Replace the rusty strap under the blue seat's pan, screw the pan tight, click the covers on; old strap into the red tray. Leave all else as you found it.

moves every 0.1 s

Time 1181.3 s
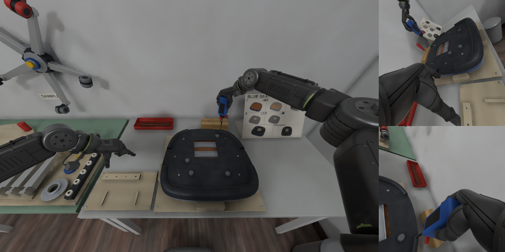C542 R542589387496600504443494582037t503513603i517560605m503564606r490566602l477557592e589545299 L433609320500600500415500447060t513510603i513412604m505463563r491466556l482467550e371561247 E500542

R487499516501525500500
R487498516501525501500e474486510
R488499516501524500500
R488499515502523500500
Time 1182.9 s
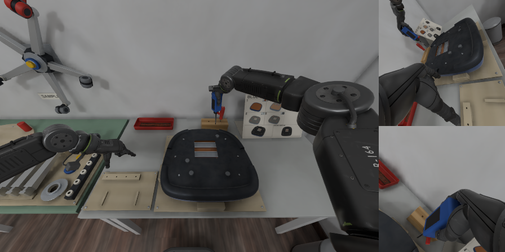C542 R534590397498600507489493599036t501513603i518560605m504564605r490567602l477557592e574539304 L433609320500600500415500447060t513510603i513412604m505463563r491466556l482467550e371561247 E500542

hold
B501500500
B507500500
R501499499 B518501500
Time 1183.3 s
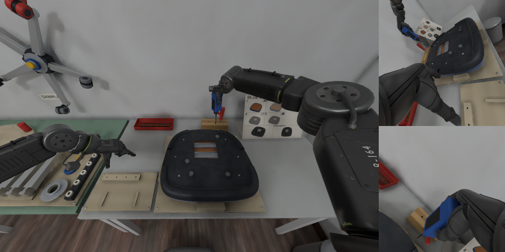C542 R534589397498600507489493599036t501513603i518560605m504564605r490567602l477557592e574540305 L433609320500600500415500447060t513510603i513412604m505463563r491466556l482467550e371561248 E500542

B530502500
B539503500
B544503500
B543502501
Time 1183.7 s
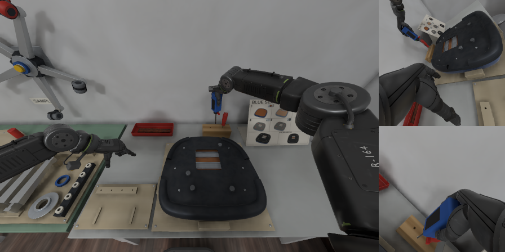C542 R534591397498600506489493599036t501513603i518560605m504564605r490567602l477557592e574540301 L433609320500600500415500447060t513510603i513412604m505463563r491466556l482467550e371561245 E500542

B537502501
B528502500
B516501499
hold
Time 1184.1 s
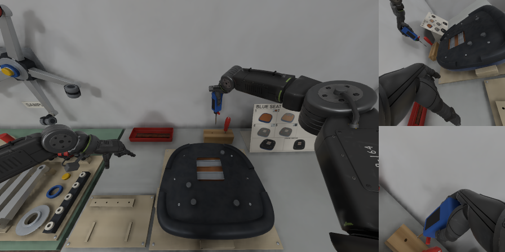C542 R534590396498600507489493599036t501513603i518560605m504564605r490567602l477557592e575539302 L433609319500600500415500447060t513510603i513412604m505463563r491466556l482467550e371560245 E500542

hold
hold
hold
hold
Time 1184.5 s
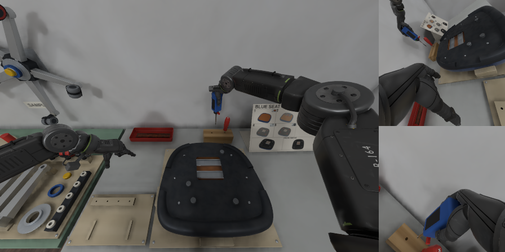C542 R534590397498600507489493599036t501513603i518560605m504564605r490567602l477557592e574539305 L433609320500600500415500447060t513510603i513412604m505463563r491466556l482467550e371561248 E500542

hold
hold
hold
R502497497500507502500
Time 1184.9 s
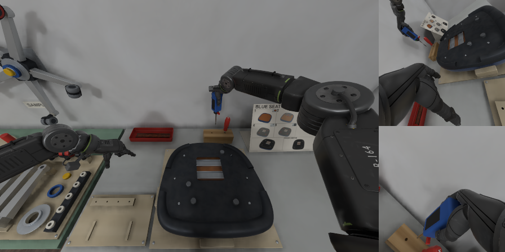C542 R534590397498600507489493599036t501513603i518560605m504564605r490567602l477557592e574539304 L433609320500600500415500447060t513510603i513412604m505463563r491466556l482467550e371561247 E500542

R502498499500513504500
R502498500500518506500
R502497499501520506500
R503496498501521506500
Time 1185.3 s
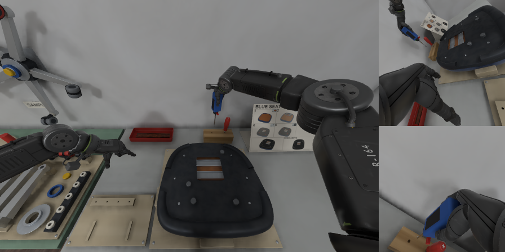C542 R535590397492599508510493599036t501513603i518560605m504564605r490567602l477557592e573538304 L433609320500600500415500447060t513510603i513412604m505463563r491466556l482467550e371561247 E500542

R503496498501519505500
R502496498500513504500
Ri501490498r499495500
hold
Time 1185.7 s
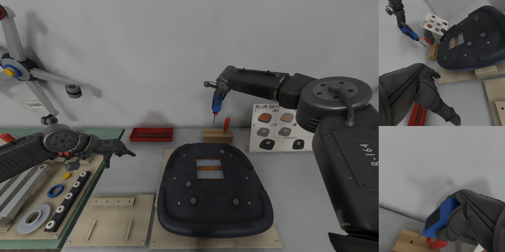C542 R535589397489599509525493597036t501513603i518559605m504564605r489567602l477557592e572537304 L433609320500600500415500447060t513510603i513412604m505463563r491466556l482467550e371561247 E500542

hold
hold
R501510498
R502523499500501499500e495510503
R502534499e493514505
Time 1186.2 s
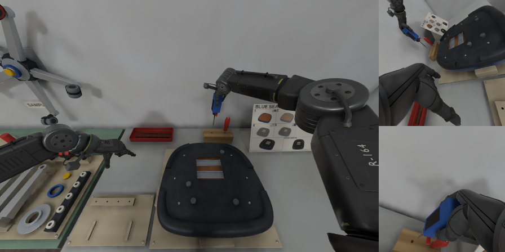C542 R535592397490599509525494597036t501513603i519559605m505564605r488567603l477557592e572539305 L433609320500600500415500447060t513510603i513412604m505463563r491466556l482467550e371561248 E500542

R502537499
R502533498
R501527498
R502522498
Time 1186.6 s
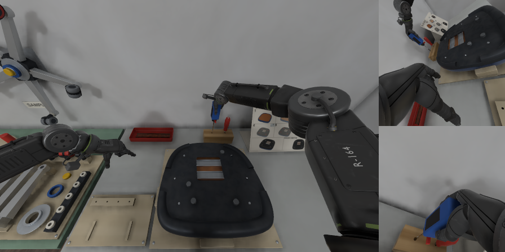C542 R535605397490599509526494596036t501513603i519559605m505564605r488567603l477557592e570544306 L433609320500600500415500447060t513510603i513412604m505463563r491466556l482467550e371561247 E500542

R501519498
R501521498
R501525498
R501528498
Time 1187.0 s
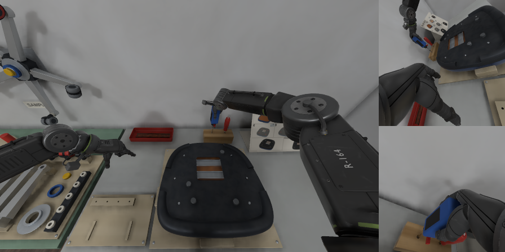C542 R535613397490599509526494596036t501513603i519559605m505564605r488567603l477557592e570549307 L433609320500600500415500447060t513510603i513412604m505463563r491466556l482467550e371561247 E500542

R501528498
R501524498e492514502
R501518498
R501510498
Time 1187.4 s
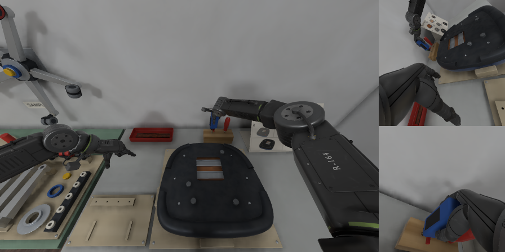C542 R535622397490599509526494596036t501513603i519559605m505564605r488566603l477557592e568554307 L433609320500600500415500447060t513510603i513412604m505463563r491466556l482467550e371561247 E500542

hold
hold
hold
Rt503522496i498491498r501495499
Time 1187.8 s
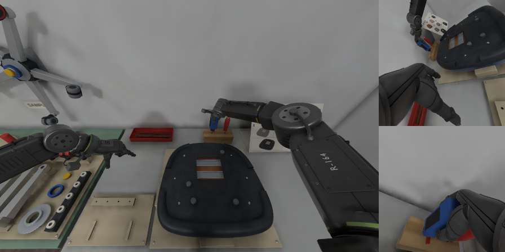C542 R535623398490599509526493596036t501513603i519559605m505564605r488566603l477557592e568554308 L433609320500600500415500447060t513510603i513412604m505463563r491466556l482467550e371561248 E500542

hold
R501501499t501511499i499495499m500495499r500497500 L504500499500499500500
Rt499500500i501500500m500500501r499500500 L508500499500498500500
Rt500499500i501501500m500501500r500501500l500501500 L515501500500496500500
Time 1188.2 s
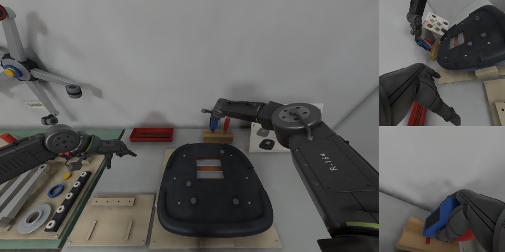C542 R536623398490599509526493596039t501511603i519560605m505565606r488567603l477557592e567555308 L434609320500600500416500446060t513510603i513412604m505463563r491466556l482467550e371561248 E500542

Rt500499500i501502500m500502500r500502500l500502500 L521501500500495500500
R501500499t500499500i500502500m500502500r500503500l500503500 L526502501501493500500
Rt500498500i500503500m500503500r500503500l500504500 L530503500501492500500
Rt504493500i500511500m500509499r500508500l500513500 L533504500501491500500
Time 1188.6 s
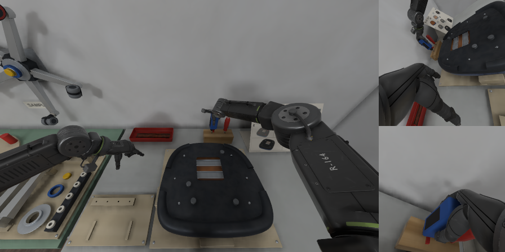C542 R535623398490599509526493596043t501509603i519563605m505568606r488570603l477561592e567555308 L443611320500600500421500439060t513510603i513412604m505463563r491466556l482467550e372565252 E500542

Rt509487501i499515500m499515499r501512500l500516499 L534504500501491499500
R501493498t511486501i499514500m499516499r501510500l501514498 L534504500501491499500
R501481498t512489500m499508500r501504499 L534504500501490499500
R501466498t507496500m499500500 L534504499500490500500
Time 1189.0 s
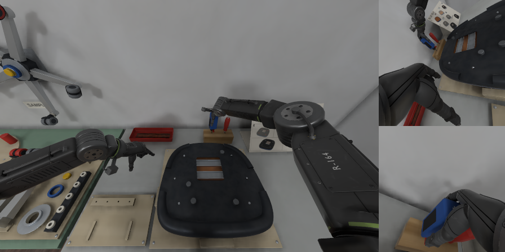C542 R535620397490599509526493596073t514495604i518578606m504583605r489580602l477577590e568553307 L454612321501600501428501431060t513510603i513412604m505463563r491466556l482467550e376571259 E500542

R501455498t501503500m500496500l500501500 L535503499501491500500
R502451492500499500500t498505501i499500500m500496500e511470494 L535503500501491500500
R503454480500496500500 L534503500501491499500
R505465465499493499500l500501500 L534503500501490499500
